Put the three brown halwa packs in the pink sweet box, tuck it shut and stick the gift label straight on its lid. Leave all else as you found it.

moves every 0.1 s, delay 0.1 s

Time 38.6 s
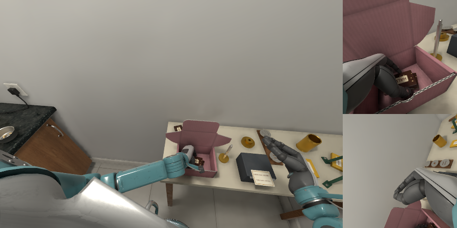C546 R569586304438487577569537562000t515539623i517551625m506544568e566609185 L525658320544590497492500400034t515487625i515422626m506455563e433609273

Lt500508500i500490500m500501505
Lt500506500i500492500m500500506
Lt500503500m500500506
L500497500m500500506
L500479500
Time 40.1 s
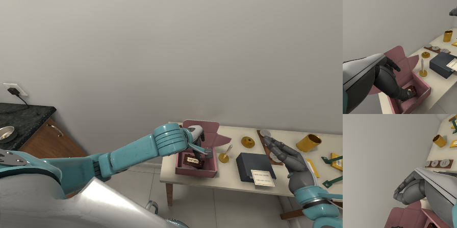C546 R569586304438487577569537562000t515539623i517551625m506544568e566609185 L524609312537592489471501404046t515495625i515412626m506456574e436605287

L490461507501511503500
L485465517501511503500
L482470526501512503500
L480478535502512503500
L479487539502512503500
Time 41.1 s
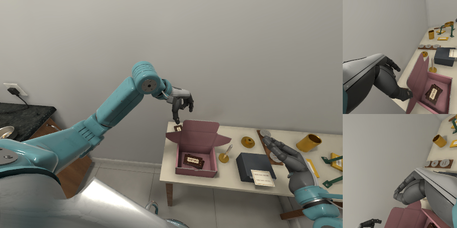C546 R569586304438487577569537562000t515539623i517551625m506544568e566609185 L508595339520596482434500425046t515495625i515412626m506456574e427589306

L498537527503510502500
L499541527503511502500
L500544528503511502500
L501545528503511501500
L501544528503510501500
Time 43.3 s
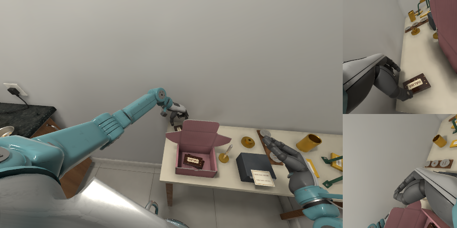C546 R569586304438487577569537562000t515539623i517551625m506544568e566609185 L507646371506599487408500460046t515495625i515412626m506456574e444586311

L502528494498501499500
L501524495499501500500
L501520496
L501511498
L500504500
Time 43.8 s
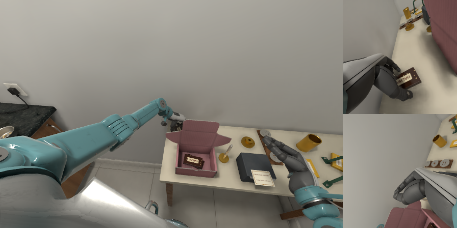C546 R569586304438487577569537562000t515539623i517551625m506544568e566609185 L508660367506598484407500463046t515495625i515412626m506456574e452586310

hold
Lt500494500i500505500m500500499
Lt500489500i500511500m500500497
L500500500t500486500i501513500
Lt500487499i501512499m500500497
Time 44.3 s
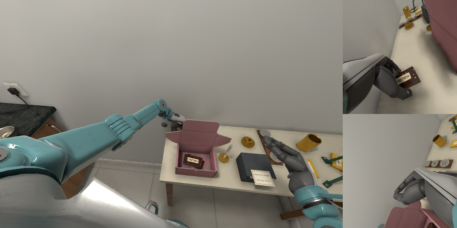C546 R569586304438487577569537562000t515539623i517551625m506544568e566609185 L508661368506598484407500463036t516488625i515419626m506456572e453586311

Lt500486498i501512498m500500497
Lt500487498i500512498m500500497
Lt501487498i501513498m500500497
Lt501487498m500500497
Lm500500497
Lm500500497
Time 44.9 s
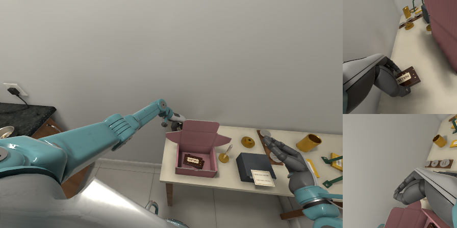C546 R569586304438487577569537562000t515539623i517551625m506544568e566609185 L508661367506598484407500463029t516483624i515423625m506456567e453586310

hold
L500497501m500499498
L500483500
L500467499500499499500
L498456495499496499500
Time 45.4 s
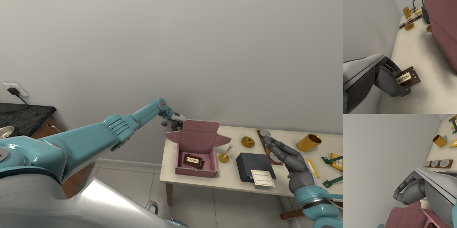C546 R569586304438487577569537562000t515539623i517551625m506544568e566609185 L508658367506599484407500463029t516483624i516423625m506455564e450587310

L498451492498493499500
L498448489497491498500
L499446488497491497500
L498446487497491498500
L499445487497490498500
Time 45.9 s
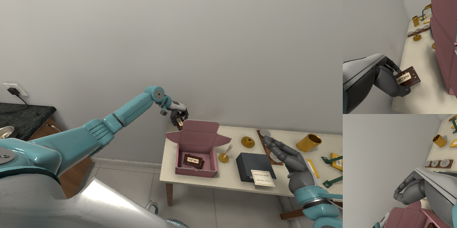C546 R569586304438487577569537562000t515539623i517551625m506544568e566609185 L507633363511598482413501452029t516483624i516423625m506455563e434589308

Rt500504499 L498445487496490498500
L498446488496490498500
L499447488497490498500
L499448486497490498500
L500452484497491497500
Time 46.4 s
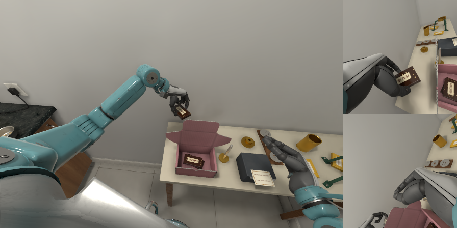C546 R569586304438487577569537562000t515539623i517551625m506544568e566609185 L506604356518596480423501436029t516483624i516423625m506455563e427586309

L502460482497491498500
L505468479497490498500
L507475475497490498500
L509484471497490497500
Rt500503499 L512492468497490497500
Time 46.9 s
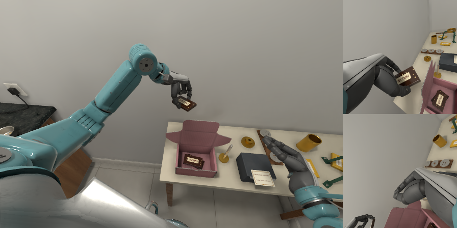C546 R569586304438487577569537562000t515539623i517551625m506544568e566609185 L508584346525595480436501423029t516483624i516423625m506455563e428583312

L515501464498490497500
L517509461498490497500
L519516459498490497500
L520521459498490497500
L518525463498490497500
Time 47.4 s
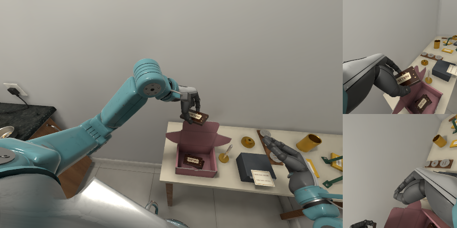C546 R569586304438487577569537562000t515539623i517551625m506544568e566609185 L517586327535592482452501413029t516483624i516423625m506455563e434590307

L515528468497490497500
L513531473498490497500
L511534479499490497500
L507540488499491497500
L504545496499491497500e484512473
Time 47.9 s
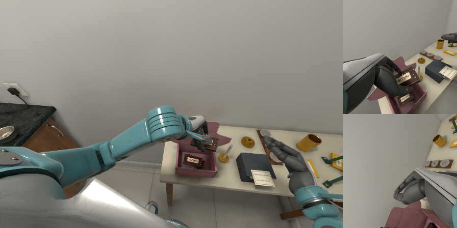C546 R569586304438487577569537562000t515539623i517551625m506544568e566609185 L525601311543589486469500405029t516483624i516423625m506455563e438602293

L500549505499490497500e480509476
L496551513499490497500e480506478
Rt500502499 L495553517499490497500e483505480
L495549516500491497500e488504482
L496531510500494498500e494503489
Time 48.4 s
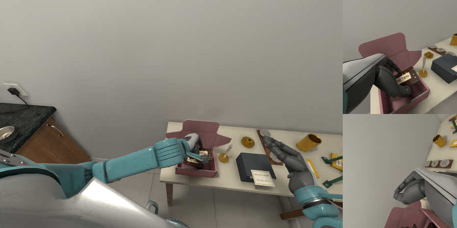C546 R569586304438487577569537562000t515539623i517551625m506544568e566609185 L526627314550587492486499401029t516483624i516423625m506455563e429606280

L498511504
hold
hold
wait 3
L501499501
hold
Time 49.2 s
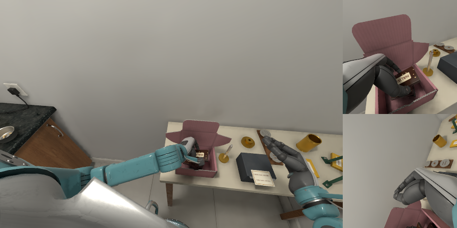C546 R569586304438487577569537562000t515539623i517551625m506544568e566609185 L525635317551586495491500400029t516483624i516423625m506455563e427607277

hold
hold
L500512507
Rt500503499 L501525513
L501535510
L501539503
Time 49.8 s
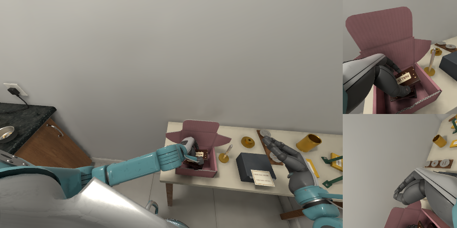C546 R569586304438487577569537562000t515539623i517551625m506544568e566609185 L525640320551586495491499400029t516483624i516423625m506455563e428607277

L500534500e502502493
L500523500e502501497
L499512500e501501499
Le500501499
hold
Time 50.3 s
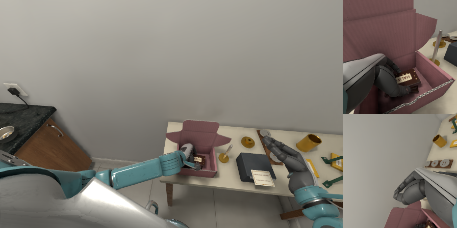C546 R569586304438487577569537562000t515539623i517551625m506544568e566609185 L525654321551586495491499400029t516483624i516423625m506455563e429608275

hold
R505508505498496495500 L500500500t500493499i500507499
R510515511495492489500 L500497500t499500500i500501500
R514519513494490487500 L501483500t500501500i500499500
R514519512494490486500 L500468500t500501500i500498500
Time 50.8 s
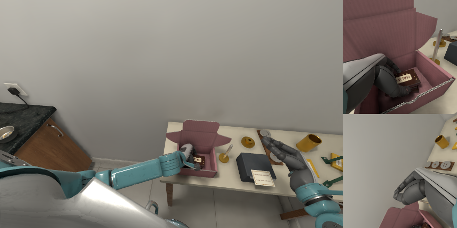C546 R570589306433494574568534565000t515539623i517551625m506544568e574607186 L525654320551586495491500400030t515484624i515423625m506455563e429608275

R512518512494490486500 L499460498t500502500i500498500e497496509
R511518512495490486500 L498461495t500503500i500497500e497496508
R512518512495490486500 L494466486t500505500i500496500m500501505e494498501
R513518512495490486500 L489470476m500502507e490500493
R512517512496490486500 L486472471t500502500m500501508e489501490
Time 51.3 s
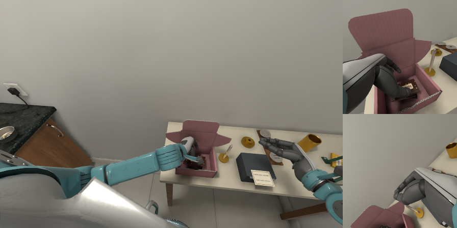C546 R576600312422519559562523575000t515539623i517551625m506544568e596598193 L524636318551586495491500400036t515488624i515419625m506455565e426607277

R511518512496490486500 L486474472m500500506e491501490
R511519513496491485500 L492484483e495500494
R511517512497491486500 L497495494m500500502e499500498
R507511508498494491500 L500500500
hold
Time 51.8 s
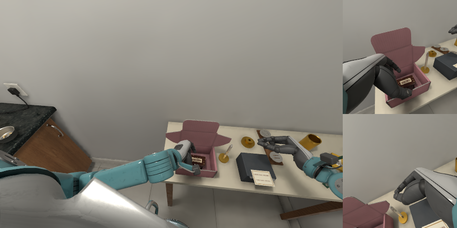C546 R582610318421543543553514584000t515539623i517551625m506544568e604592204 L519625307551586495491500400038t515490624i515417625m506456574e423607273

hold
hold
Rt500504500 B500499501
B497496510
B492489527
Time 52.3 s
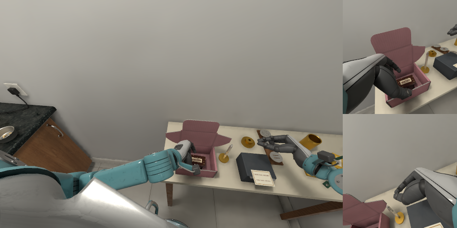C546 R583611318421546541552513585000t515539623i517551625m506544568e605592205 L519625307551586495491500400038t515490624i515417625m506457574e423607273

Rt501503499 B486482544
B483478555
B482477559
B484478555
B487482544
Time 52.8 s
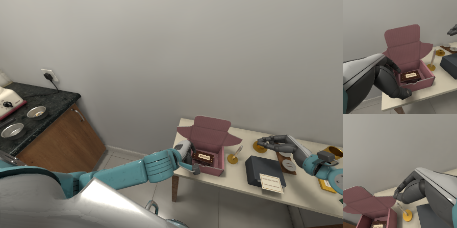C546 R583611319421546541552513585000t515539624i517551625m506544568e605592206 L519625307551586495491500400038t515490624i515417625m506457574e423607274

B492489527
B497496510
hold
hold
hold
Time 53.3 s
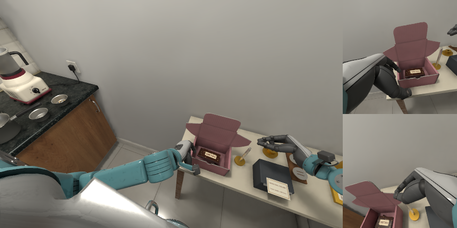C546 R583611318421546541552513585000t515539624i517551625m506544568e605592205 L519625307551586495491500400038t515490624i515417625m506457574e423607273

hold
hold
hold
R503503500500499498500 L496495512500502498500t500496500i500504500
R505505500499497496500 L492490523500503497500t500495500i500505500
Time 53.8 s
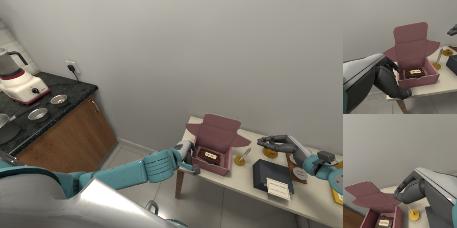C546 R583611318421546541552512585000t515539624i517551625m506544568e605592205 L519625307552585495491499400038t515490624i515417625m506457574e423607273

R506506502499496495500 L490487529499504497500i500505500
R506506502499497495500 L490487530499504496500t500496500i500505500
R506507501499497495500 L491488530500504496500t500496500i500505500
R506507501500497495500 L491489530500504496500t500496500i500505500
R505507502500496495500 L492490529499504496500t500496500i500505500
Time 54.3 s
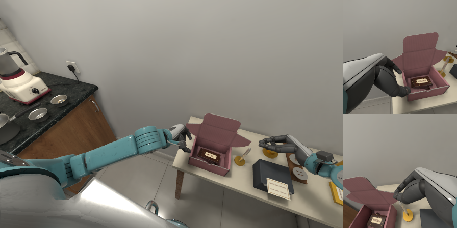C546 R586615319423554536547509588000t515539624i517551625m506544568e606590208 L514619323557582491484500401027t515483624i515425625m506457574e415601283

R504507503499496495500t500502499 L492490528499503496500t500496500i500505500
R505507503499497495500 L492490528499503497500t500496500i500505500
R504507503500497495500 L492492528499504497500t500496500i500505500e488482517
R504506504500497495500i500498499 L493495526500504496500t500495500i500505500e489483515
R503506505500497495500 L493499525500504496500t500495500i500505500e492486511
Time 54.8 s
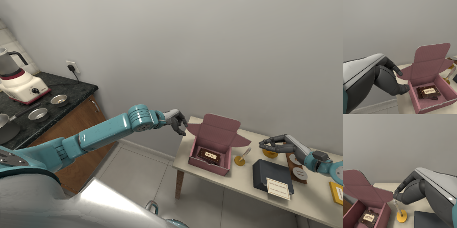C546 R589619320426560531542505590000t515539624i517551625m506544568e606590211 L510614337561578485477499403018t515477625i516433626m506457574e408592292

R502507505500497495500 L494504524499504496500t500495500i500506500
R502507506500496495500 L495509525499503496500t500495500i500506500
R501506507499496495500 L496517523499503497500t500495500i500506500
R500506507499497495500 L497521521499503497500t500495500i501506500
R500506508500497495500 L498525519499504497500t500495500i501506500
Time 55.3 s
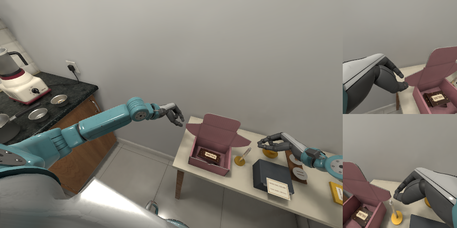C546 R590623323430567526537502593000t515539624i517551625m506544568e606589216 L507618350565573480470500405006t515470625i516441626m506457574e406587297

R500505507500497495500i501497499 L499525516499504497500t500495500i501506500
R500503505500498497500 L499516510500502498500t499495500i500506500
Lt499495500i500504499
L500500500t500495500
R500500499 Lt500494500
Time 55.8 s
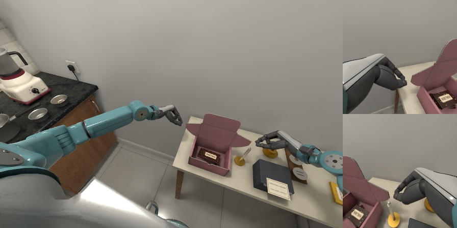C546 R590625325433571523533500594000t515539624i518551625m506544568e605589220 L506626355567571476466500406000t515463625i517449625m506457574e409586299

R499500500t501503499 L502500500t500498499i500501500
R491500502500501500500 L509500497t501493498i501507498m500500499
R483500503 L515500493499501500500t501495498i501506498m500500497
R483500500 L512500490
R488500495 L505500489t500496499i500502499m500500497
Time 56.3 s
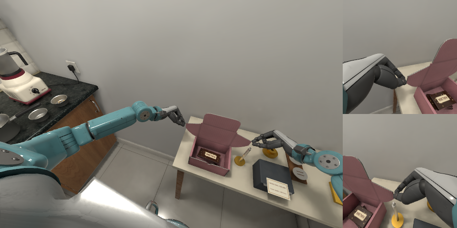C546 R585625326433571524534500594000t515539623i518551625m506544568e604590220 L510626353566571475466499406000t515461625i517450625m506456572e411588300

R490500490i500496499 L501500487t500496499i500499500m500500499
R489500488t500504499i500495498 L500500484t501490498i501507498
R485500487t501506499i501493498 L502500481
R482500487i501493498m500500499 L504500478m500500499
R479501487t502508498i501492497 L508500476t502492497m500500498
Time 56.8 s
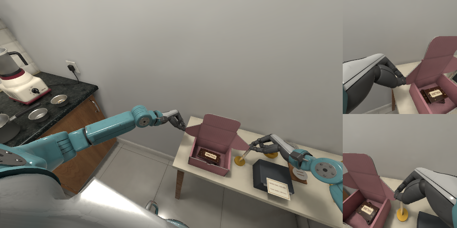C546 R580625320434571524534500594000t514541623i518548624m506544568e604591214 L511626346566571476466500406000t514459625i517452625m506456570e409590296

R476501489i501492497m500500498 L511500476t502491497
R474501492 L514500477i501506498
R473501496t503506499i501495498 L517501479
R473501500i501496499m500500501 L520501482
R478500502t504508498i501495498 L518501487t503497499i500499500m500500502
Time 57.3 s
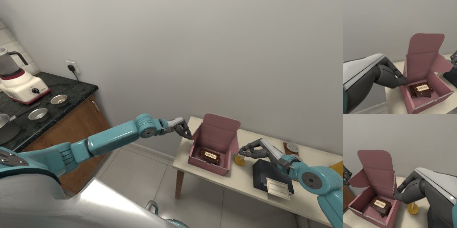C546 R567625316434571524534500594000t512540624i517549625m506544566e602594209 L518627334566571475466499406000t512460625i517451625m506456569e411595290

R501500497t504510497i501492497 L497500499m500500503
R527500490t504510497i501491497m500500499 L473500510t503497500i500498501m500500504
R541500489500499501500t504511496i502490496m500501498 L463498518500501499500m500500503
R540499493500498501500i502490496m500501498 L466497521500502499500m500500502
R526499497t504504499i500498499m500500501 L479498515t502494498i500502499
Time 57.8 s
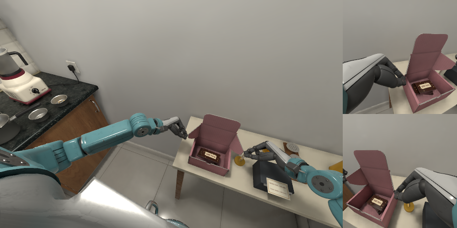C546 R575625313433570523533501594000t512540624i518548624m506544566e604592207 L510626337566570475465500406000t513461625i517450625m506457573e407593290

Rt504504500i499501501m500499503 L492500506t502493498i500504499m500500499e492490506
Rt503503500i499503501m500499504 L499500500t502497499i499500500e498496503
R500499500t503503499m500500504 Li500499500m500499500
Rt503505498i501497499m500500502 Lt503494498i501502499m500500501
Rm501500500 Lt502494498i501504499m500500499
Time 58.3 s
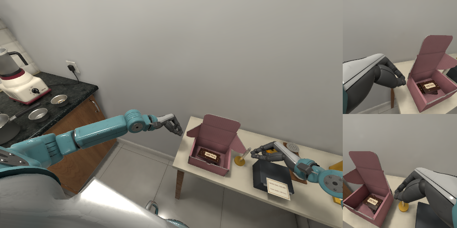C546 R580624313433570523532501595000t512540624i517551626m506544569e607590206 L506626340566570474464500407000t513460625i517449626m506456572e402587293

Rm500500499 Lt502494498m500500497
R502499504501499501500t502501499i500499499 L502499506500502499500t502497499i500502499m500500498
R507498511502498501500t502493500i499508501m500500502 L505496517500505498500t502506500i499494501m500500501
R510498520502497501500t502484500i498518501m500500504 L509494525501506498500t501515500i498484501m500500503
R507497526502497502500t501483500i498520500m500500504 L513494526501505497500t502516499i499483500m500500503
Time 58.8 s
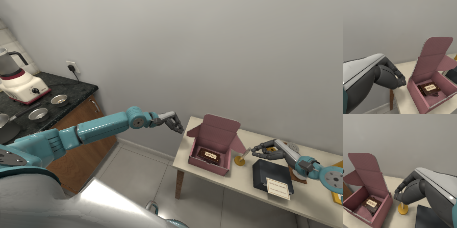C546 R582624316431569523531499595000t514537624i517555626m506544571e607590208 L507625344566569471460501408000t514463625i517448626m506456572e404586296

R499497526502497501500i499513499 L518495520500504498500i499484499
R491497523501497500500t500495500 L522495511500503498500t500506500i499491499
R485498518501498500500i499502500 L524497502500502499500
R481499514501498500500 L524499496500502500500
R479500511500496500500 L522500493501504500500
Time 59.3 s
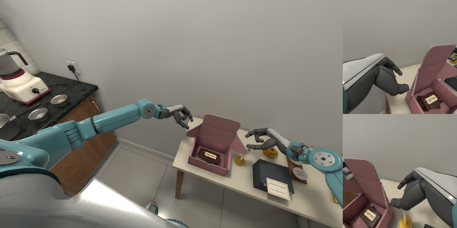C546 R578623327429567520525498597020t514523624i515571625m506544574e603590221 L518622351567567467454502411019t515477624i515429625m506456574e414586304

R480500510500494500500i500499500 L521500493501506500500
R480500508500493499500t501500501 L520499494500507501500t501500500
R481500508500492499500 L520500493500508501500
R481500508500493499500t502501501 L519500492501507501500
R481500508500495500500 L519500493501504500500t502499500
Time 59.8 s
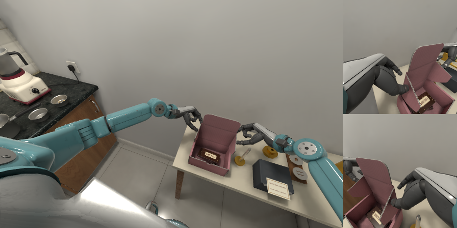C546 R569622331428568513515497599020t514522624i515571625m506544574e599591229 L528622347562568461445502417020t514478624i515429625m506456574e423587307

R485500506500498500500 L515500494500502500500t503498500
Rt503502500
L502500499
Rt504502499
Lt504498500
